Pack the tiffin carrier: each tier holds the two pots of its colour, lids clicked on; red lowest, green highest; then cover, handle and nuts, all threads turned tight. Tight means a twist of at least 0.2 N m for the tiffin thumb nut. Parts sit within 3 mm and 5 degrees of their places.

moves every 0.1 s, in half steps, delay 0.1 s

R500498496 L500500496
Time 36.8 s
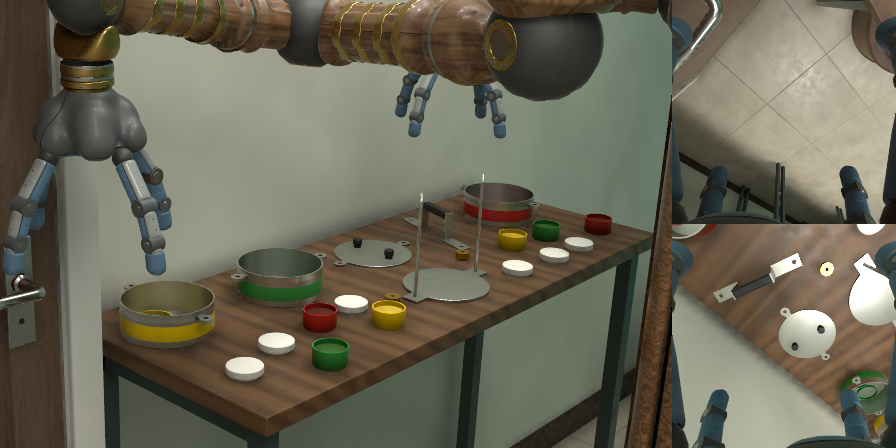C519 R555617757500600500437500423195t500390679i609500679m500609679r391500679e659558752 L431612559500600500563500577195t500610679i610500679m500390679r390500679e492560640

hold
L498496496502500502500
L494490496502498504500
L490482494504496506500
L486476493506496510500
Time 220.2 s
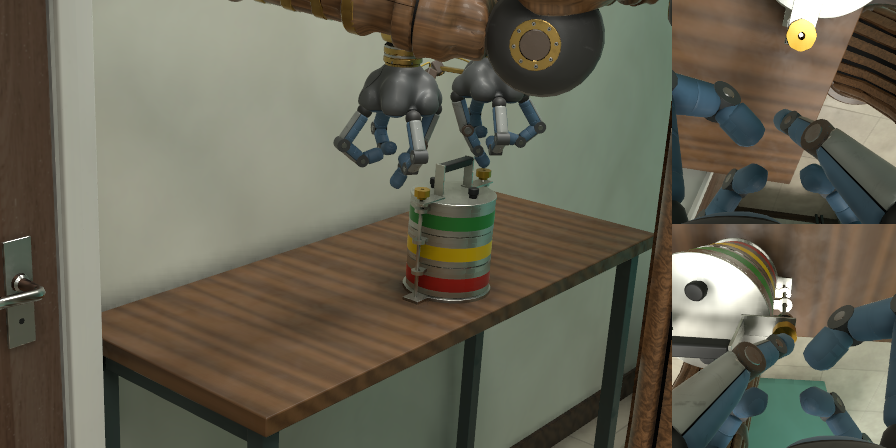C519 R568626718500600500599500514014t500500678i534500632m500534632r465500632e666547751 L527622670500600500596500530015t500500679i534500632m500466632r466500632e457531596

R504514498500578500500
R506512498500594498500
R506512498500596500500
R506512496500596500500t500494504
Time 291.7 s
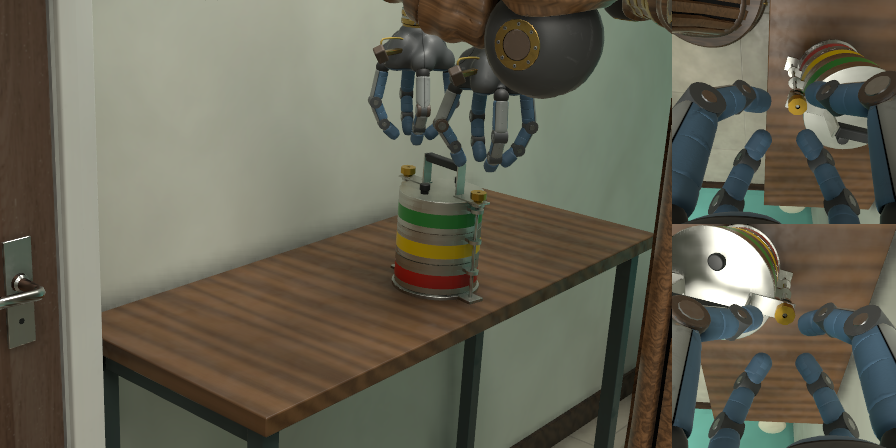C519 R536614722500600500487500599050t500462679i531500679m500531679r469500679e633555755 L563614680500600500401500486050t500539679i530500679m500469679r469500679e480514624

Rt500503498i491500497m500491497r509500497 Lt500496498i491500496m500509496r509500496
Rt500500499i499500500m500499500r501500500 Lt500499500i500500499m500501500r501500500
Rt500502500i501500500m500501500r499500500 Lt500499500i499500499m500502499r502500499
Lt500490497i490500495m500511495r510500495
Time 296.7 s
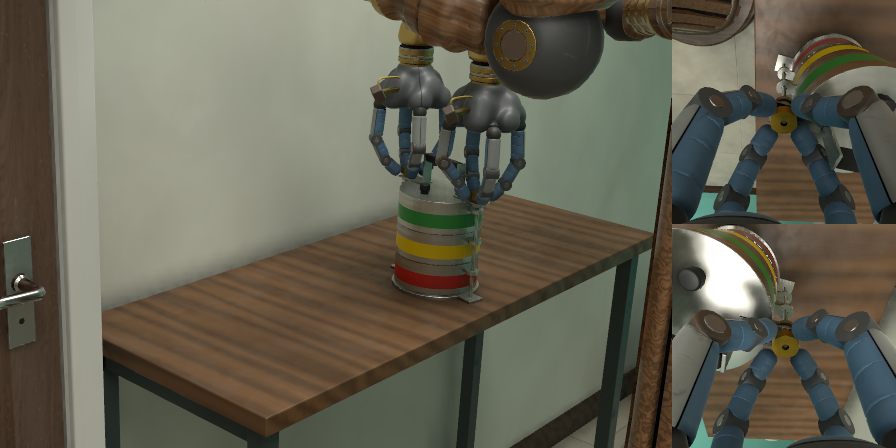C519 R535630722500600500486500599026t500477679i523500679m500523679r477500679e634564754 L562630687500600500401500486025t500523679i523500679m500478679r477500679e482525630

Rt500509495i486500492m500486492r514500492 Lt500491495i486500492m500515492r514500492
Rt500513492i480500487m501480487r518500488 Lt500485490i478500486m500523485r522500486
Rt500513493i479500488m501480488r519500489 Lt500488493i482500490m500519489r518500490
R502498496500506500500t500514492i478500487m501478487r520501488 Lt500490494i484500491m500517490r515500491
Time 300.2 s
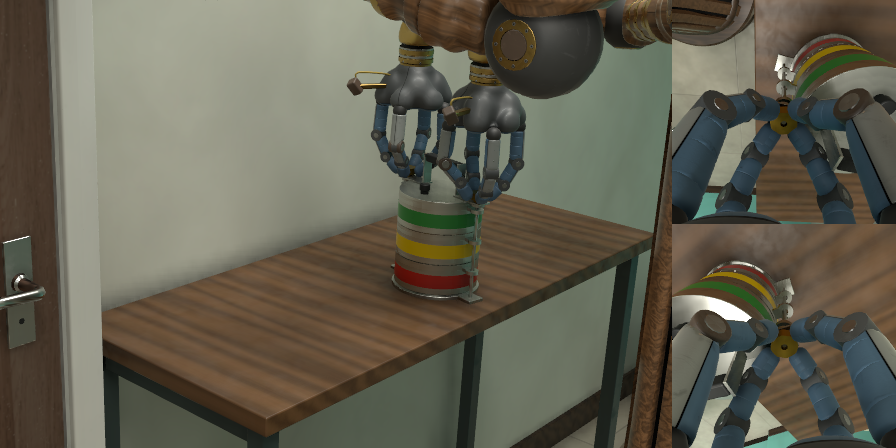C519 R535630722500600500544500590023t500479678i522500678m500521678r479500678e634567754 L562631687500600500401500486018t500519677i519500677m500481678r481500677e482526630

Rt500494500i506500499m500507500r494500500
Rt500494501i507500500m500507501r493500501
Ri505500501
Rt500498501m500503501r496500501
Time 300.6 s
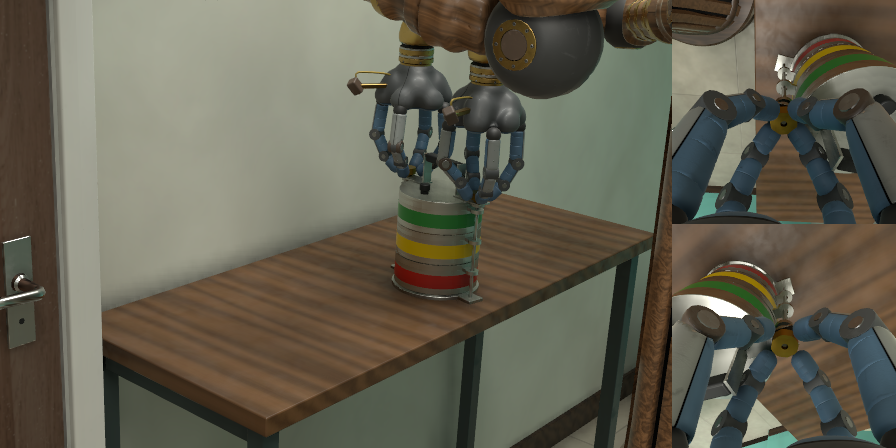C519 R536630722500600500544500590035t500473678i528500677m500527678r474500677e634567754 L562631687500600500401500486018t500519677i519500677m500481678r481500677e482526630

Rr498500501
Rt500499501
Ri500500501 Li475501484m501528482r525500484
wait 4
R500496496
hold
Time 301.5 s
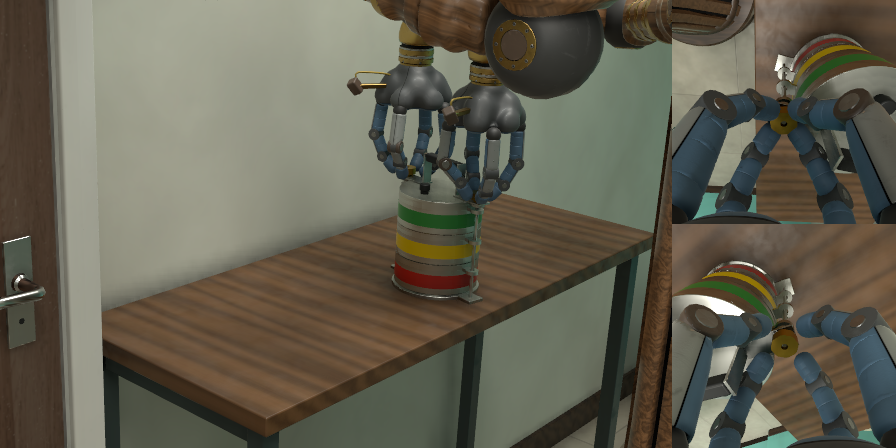C519 R535630722500600500544501590038t500471679i529500679m500529678r471500679e634567754 L562631687500600500401500486018t500519677i519500677m500481678r481500677e482526630

hold
hold
R500498498500462500500
R500498498502426500500t500501500i499500500m500499501r501500501
R500498498502424500500t500503499i494500498m500496499r504500499e494482502
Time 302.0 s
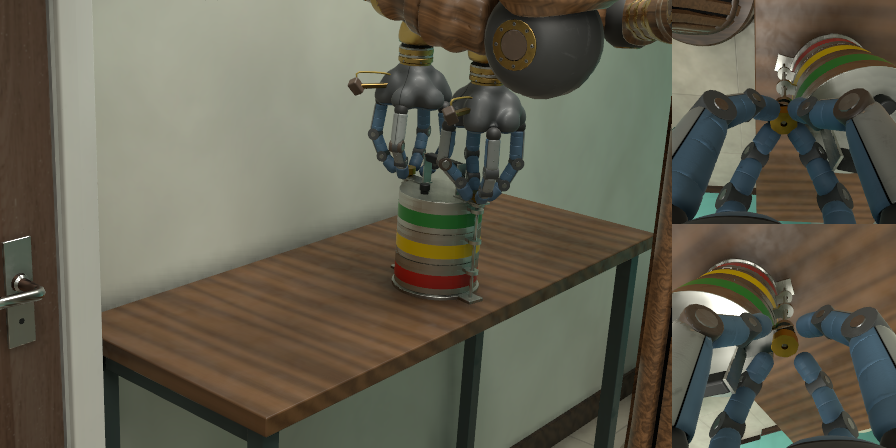C519 R535630722500600500525500597038t500471679i529500679m500529679r471500679e634566754 L562631687500600500401500486018t500519677i519500677m500481678r481500677e482526630

R500498496500434498500t500502500i497500500m500498500r502500500
R500498496500460500500t500505500i495500500m500495500r505500500
Ri496500500r504500500
Rt500505500i495500500m500495500r505500500
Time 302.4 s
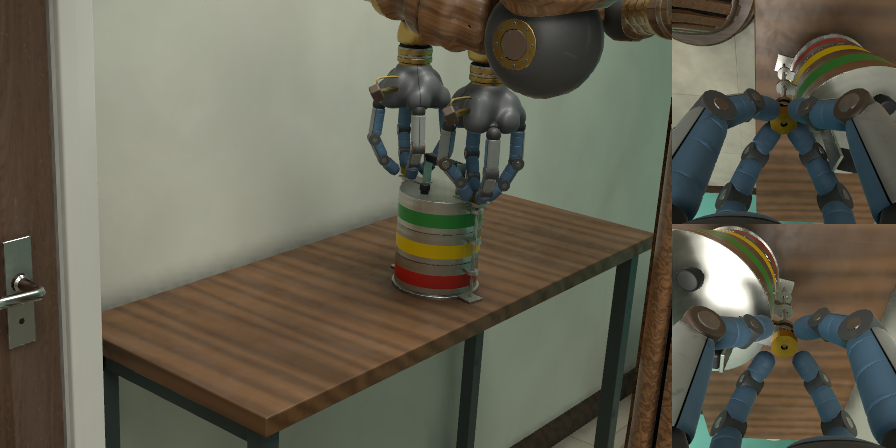C519 R535630722500600500485500599031t500475679i524500679m500525679r474500679e634564754 L562631687500600500401500486018t500519677i519500677m500481678r481500677e482526630

Rt500505500i495500500m500495500r505500500
Rt500505500m500495500r505500500
Rt500505497i492500496m500492496r507500496
Rt500510494i484500490m500484491r515500491
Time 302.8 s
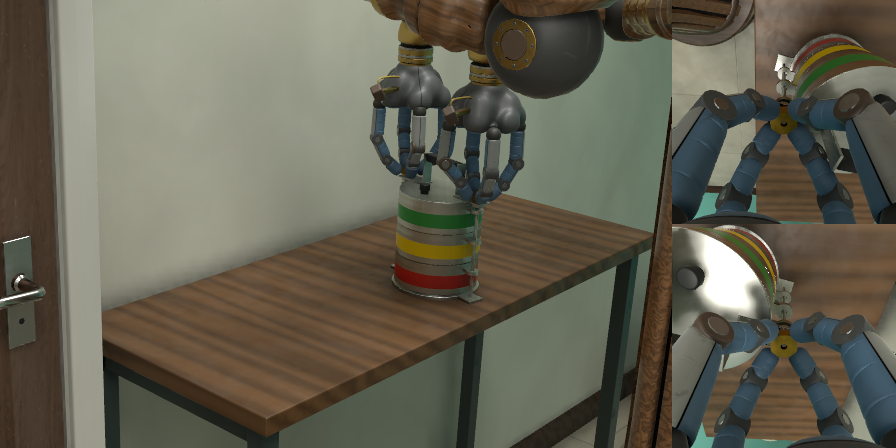C519 R535630722500600500486500599022t500479679i521500680m500521679r479500679e634564754 L562631687500600500401500486018t500519677i519500677m500481678r481500677e482526630

Rt500511493i482499489m500483489r516500490
R500498496500506500500t500510494i484499491m500486491r514500492
R502498496500514500500t500510494i483500491m500485491r515500492
R502498496500524500500t500511494i482500490m500484491r516500491
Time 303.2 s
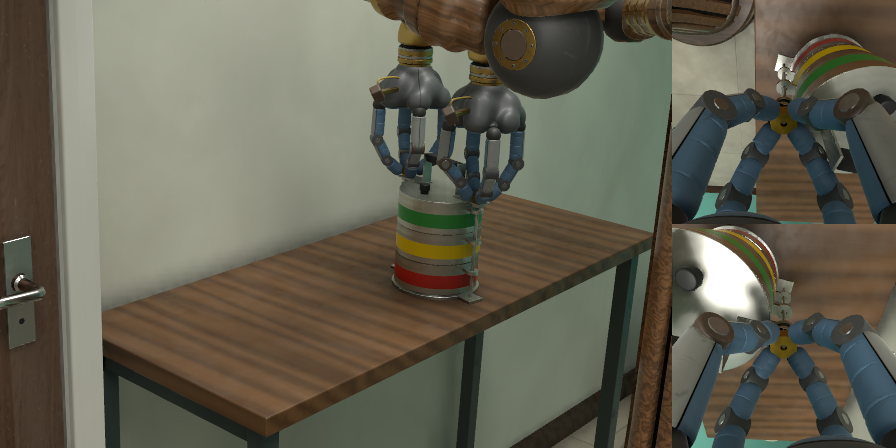C519 R535630722500600500488500599018t500481678i519500678m500519678r481500677e634564754 L562631687500600500401500486018t500519677i519500677m500481678r481500677e482526630

R500498496500532500500t500512493i480500488m500482489r517500489
R500498496502536500500m500481489r518499489e496502500
R500498496502538500500
R500498496500538500500t500514491i478500486m500479487r520499488
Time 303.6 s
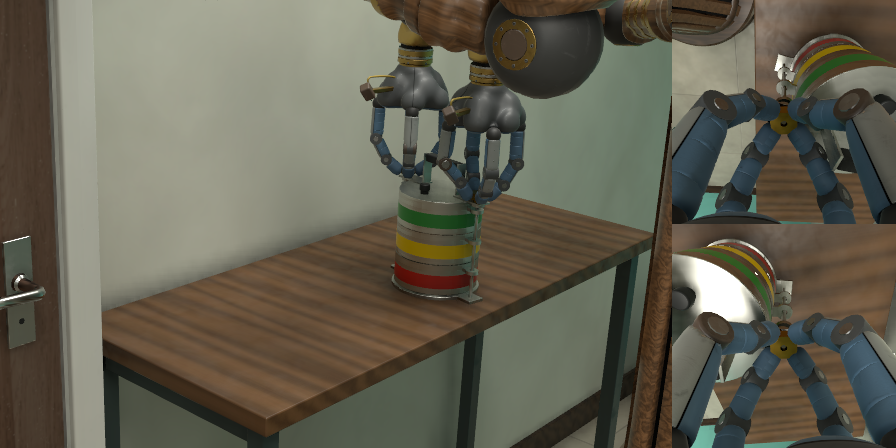C519 R535631722500600500514500599018t500481678i519500678m500519677r481500677e634566754 L562631687500600500401500486018t500519678i519500677m500481678r481500677e482526630

R502498498500536500500t500517490i474500483m500476484r524500485
R502498498500532500500t500515491i476500485m500477486r522500487
R500496496500528498500t500514492i478500486m500480488r520500488e496502500
R500496496500516500500
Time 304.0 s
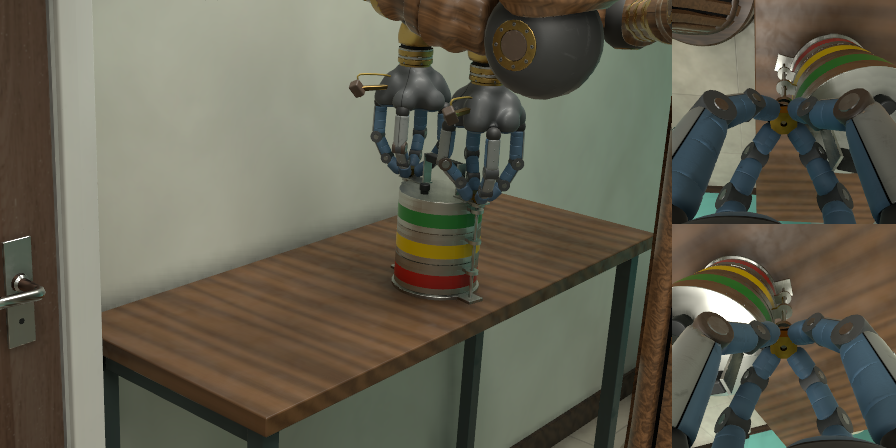C519 R535631722500600500537500593018t500481677i519500678m500518677r481500677e634568754 L562631687500600500401500486018t500519677i519500677m500481678r481500677e482526630

Rm500479488
hold
hold
hold
R502494496t500511494i483500490m501484491r516499491 Lt500486492i480500488m500521487r519500489
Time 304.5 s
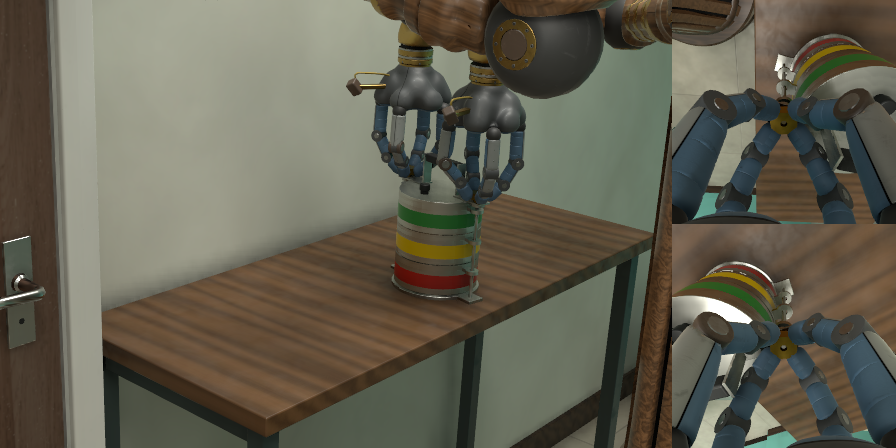C519 R535631722500600500544500590018t500481677i519500678m500519677r481500677e634567754 L562631687500600500401500486018t500519678i519500677m500481678r481500677e482526630

Rt500504498i494500497m500494497r505500497 Lt500495498i493500497m500508497r507500497
Rt500499500i501500500m500501500r499500500 Lt500501500i501500500m500499500r499500500
Rt500499500m500501500r499500500 Lt500501500i501500500r499500500
Rt500498500i501500500m500502500r498500500 Lt500502499i501500499m500499499r498500499
Rt500498499i501500499m500502499 Lt500502499i502500499m500499499r498500499
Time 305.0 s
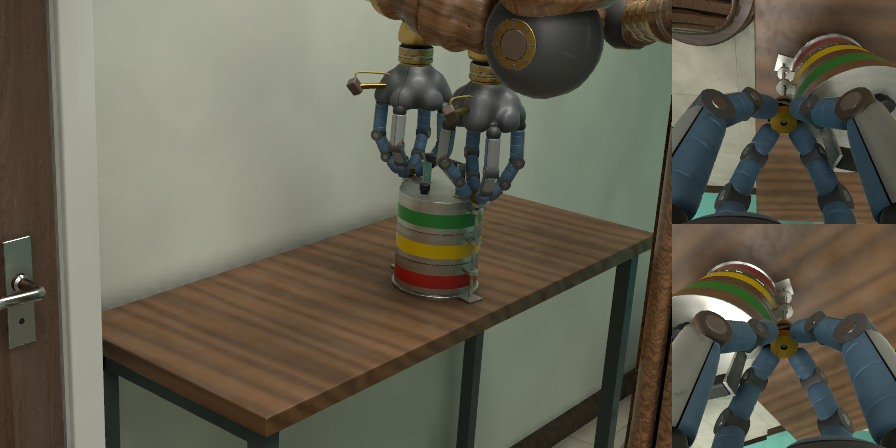C519 R535630722500600500544500590022t500479678i521500678m500521678r479500678e634567754 L562630687500600500401500486022t500521678i521500678m500479679r479500678e482525630

R500498498t500494499i506500499m500506499r494500500 Lt500506500i506500500m500494500r494500500
Rt500494501i508500500m500507501r494500501 Lt500506501i507500501m500492500r493500501
Rr494500501 Lt500505501
Rt500497501i504500501r496500501 Lt500503501
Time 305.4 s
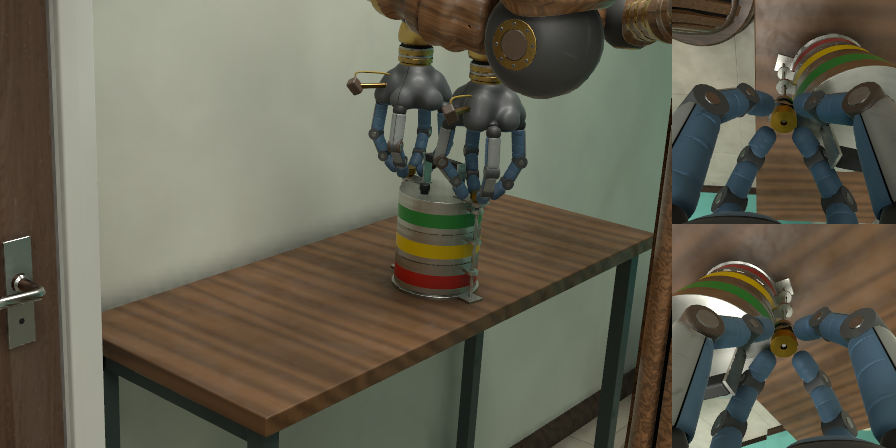C519 R535630722500600500544500590035t500473678i528500678m500527678r473500678e634567754 L562630687500600500401500486035t500527678i527500678m500472678r473500678e482525630

Li502500500
Rm500501500 Li501500500r499500500
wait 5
L500500498
hold
hold
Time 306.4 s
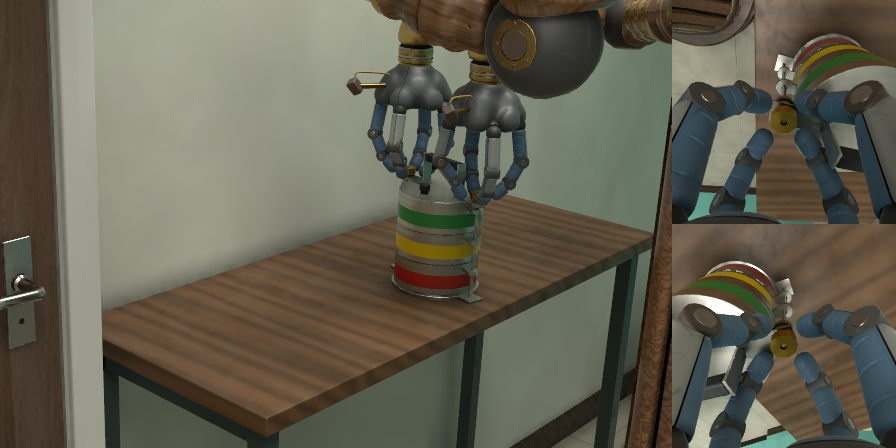C519 R535630722500600500544500590038t500471678i529500678m500529679r471500679e634567754 L562630687500600500401500486038t500529679i529500678m500471678r471500679e482525630

hold
R500496496500464498500
R500496496500428498500t500501500i498500500m500499500r501500500e492486502 L502498496t500499500i499500500m500502500r501500500
R500498496500422500500t500503499i496500498m500495498r505500498 L502498496500498500500t500497499i497500499m500503499r504500499
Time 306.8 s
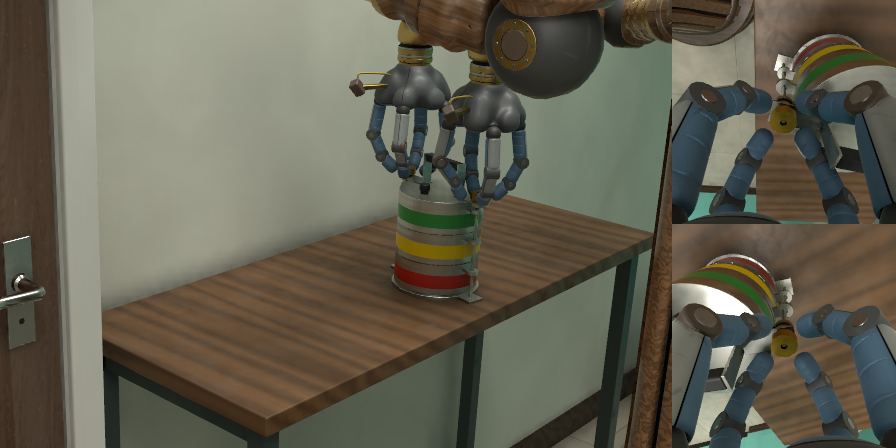C519 R535630722501600500525500597038t500471678i529500678m500529679r471500679e634567754 L562630687500600500401500486038t500529679i529500678m500471678r471500679e482525630

R502498496500434500500t500501500i499500500m500498500r502500500e498486502 Lt500498500i499500500m500501500r502500500
R502498498500462500500t500506501i495500501m500494501r506500501 Lt500495500i494500500m500506500r506500500
Rt500505501i496500501m500497501r503500501 Li491500501m500509501r503500501
Rt500508496i488500494m500488494r512500494 Lt500495500i496500500m500506500r504500500
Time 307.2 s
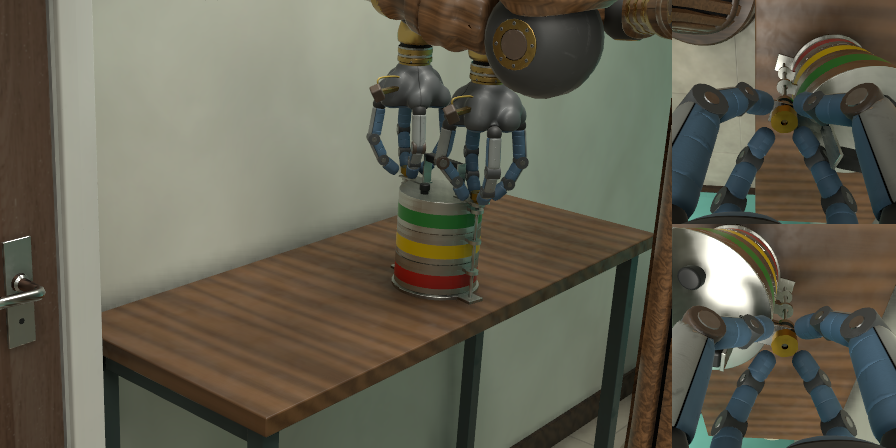C519 R535630722501600500486500599030t500475679i526500679m500525679r475500679e634564754 L562630687500600500401500485031t500525679i525500679m500474679r475500679e482525630

R500498496t500502500i498500500m500498500r502500500 Lt500495500i495500500m500505500r505500500
Rt500503501m500500501r503500501 Lm500503500r505500500
Rt500507497i490500495m500490495r509500495 Lt500495496i489500495m500510495r509500495
Rt500515490i477500486m500476485r523500485 Lt500489493i481500489m500519489r516500490
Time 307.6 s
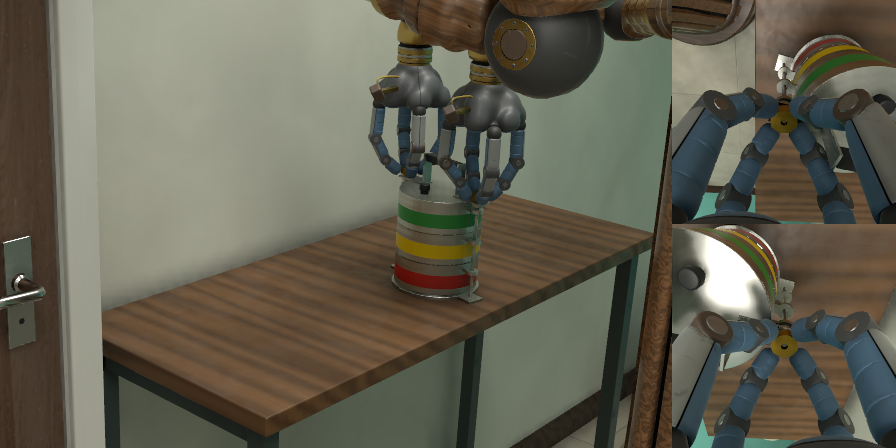C519 R535630722501600500486500599023t500479679i523500678m500522679r479500679e634564754 L562630687500600500401500485021t500521679i521500679m500480679r479500679e482525630

Rt500514491i479500487r521500486 L500498496500502500500t500488493i481500489r516500490
R500498498502506500500t500512492 L500498498500506500500t500489494e504494502
R500498496502512500500i481500489m500479488 L500498498500512502500t500488493i480500488m501519488r517499489e502498502
R500498496500522500500t500513493 L500498496500524502500t500487492i479500487m501521487r519499488
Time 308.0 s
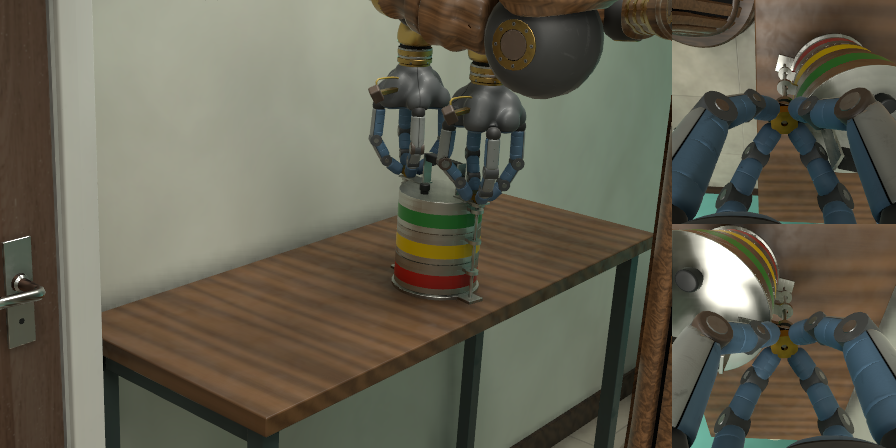C519 R535630722501600500491500600018t500481676i520500676m500519677r482500676e633564754 L562630687500600500400500490018t500520678i519500678m499482678r481501677e482525630

R500498496500532500500 L500498498500532500500t500488493i480501488m501520488r517499490
R500498496500538500500 L500498498500536500500t500487493m501520488r518499490e498504500
R500498496500540500500 L500498496502540500500t500485492i477500486m501523486r521499488
R502498498500538500500t500514492i480500489m500477486r522501487e502504500 L500498498502540500500t500483490i473500483m501526483r524499485
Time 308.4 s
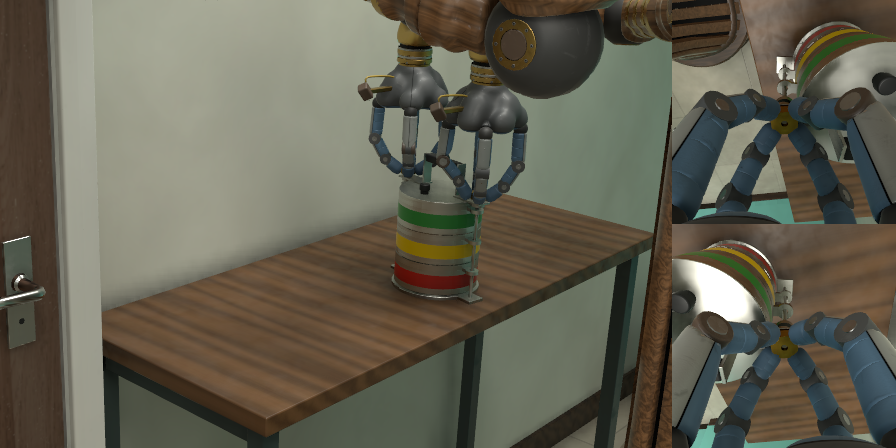C519 R535630722501600500515500599018t500481677i520500676m500519677r481500677e633566754 L562631687500600500401500514018t500519678i519500678m499482678r481501677e482526630

R502498498502536500500t500516490i477500486m500474483r525501484 L500498498500536500500t500481488i471500480m501529480r527499482
R500498496502532500500t500513492i482500490m500479487r520501488 L500498498500532500500t500482489i472501482m501528482r525499484
R500498496500526500500 L500498498500526500500t500485491i476501485m501524485r522499487e502502502
R500498498500516500500 L500498498500514500500t500487493i479501487m501521487r519499489
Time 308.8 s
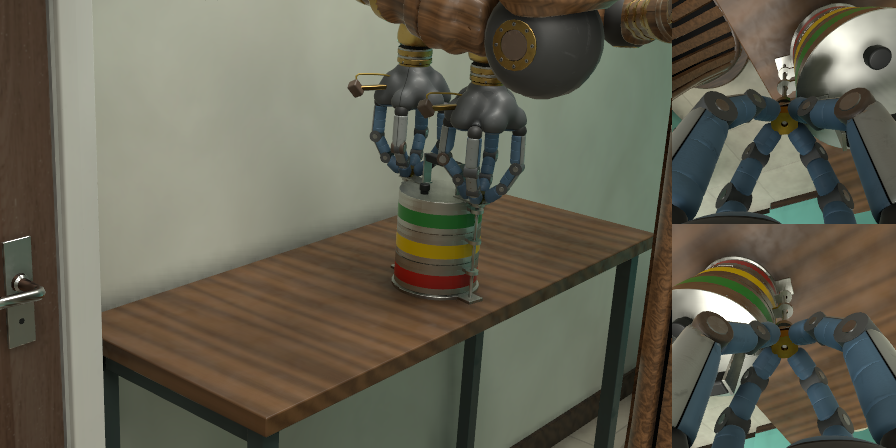C519 R535631722501600500540500592018t500481677i520500676m500519677r482500677e633567754 L562631687500600500408500540018t500519677i518500678m499482678r481500677e481528630

Lt500485491i475501485m501525485r522499487
Lt500482489i472501482m501528482r525499484
Rt500514492i480501489m500477486r522501487 L500498498502500500500t500480487i470501479m501531479r528499481
Rt500513493i482501490m500479487r520501488 Lt500480488r528499482
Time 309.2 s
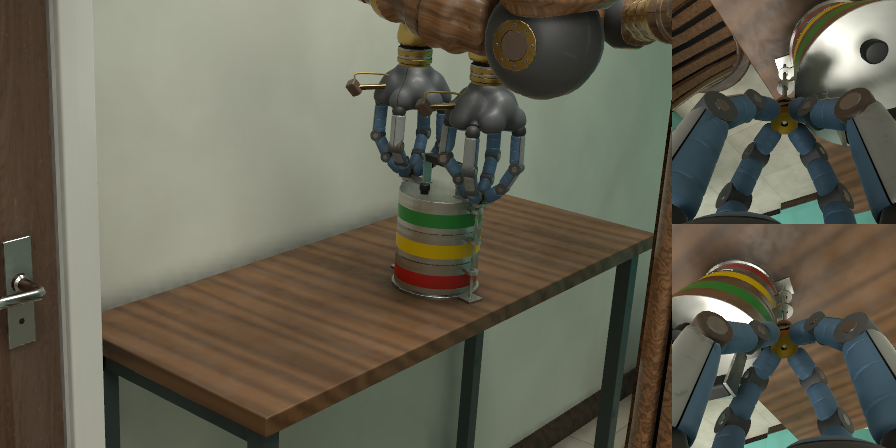C519 R535631722501600500544500590018t500481677i520500676m500519677r482500677e633567754 L562631687500600500410500543018t500519677i518500678m499482678r481500677e482527630

Lt500481488r527499482
Rt500516490i477500486m500474483r525501484 Lt500480488i469501479m502531479r528499482
R500496496i479500488m500476485r523501485 L500496498
Rt500510494i487500493m500484491r515501491 L500494498t500485491i476501485m501524485r522499487
Rt500503498i495500498m500494497r505500497 Lt500495497i491500495m500509495r508500496
R502494498t500499500i501500500m500501500r499500500 Lt500501500i501500500m500499500r499500500
Rt500499500i501500500m500501500r499500500 Lt500501500i501500500r499500500
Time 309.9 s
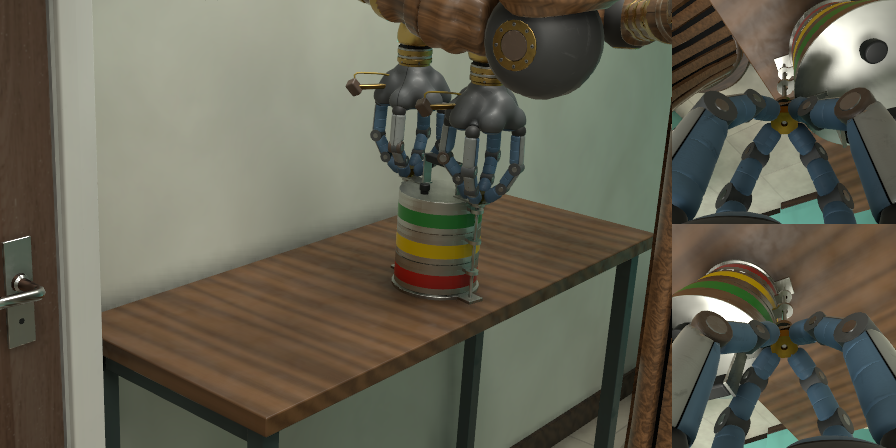C519 R535630722501600500544500590020t500480677i520500677m500520677r481500677e633567754 L562630687500600500410500543019t500520677i519500678m499481678r480500677e481527630

Rt500499500i502500500m500502500r499500500 Lt500502500i501500500m500499500r498500500
R500498496t500498500m500502500r498500500 Lt500502499i501500499m500499499r498500499
R500498496t500495500i505500500m500505500r495500500 Lt500506500i506500499m500494499r494500500
Rt500494501i506500501m500506501r494500501 Lt500506501i508501500m500492500r494500501
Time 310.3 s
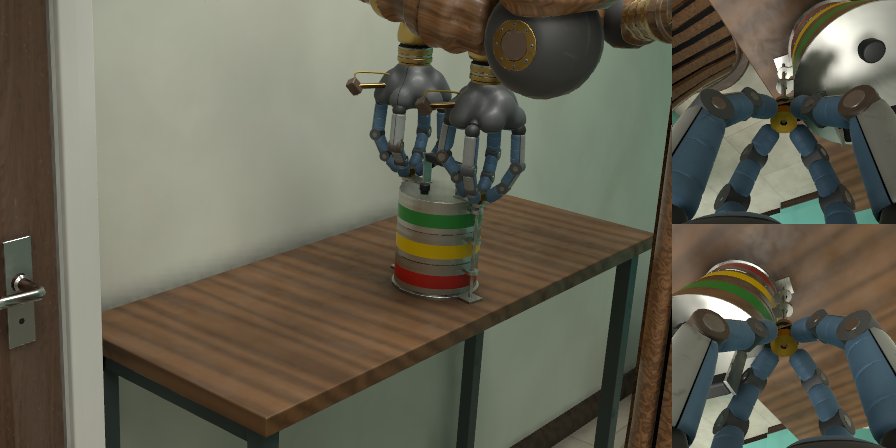C519 R535630722501600500544500590025t500478677i523500677m500522677r478500677e633567754 L562630687500600500410500543024t500522677i522499678m499478678r478500677e481527630

Rt500495501i505500501r494500501 Lr494500502
Rt500497501i503500501m500504501 Lt500503501
Rr497500501
hold
Ri501500501 Lm501500500
